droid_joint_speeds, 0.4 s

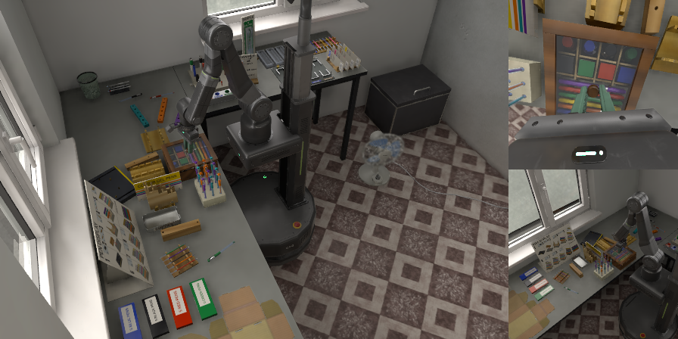R joints -7 29 122 1 23 -5, 388 -26 94, 11 2 -99, 20 -98 0, 22. Torso joints 415. Base. Camera 735 1463 1514, -28 -63 -72, -90 43 -2

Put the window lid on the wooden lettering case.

[0.01, 0.01, -0.01, 0.00, -0.01, -0.01, 1.00, 0.000, 0.000, 0.000, 0.000]
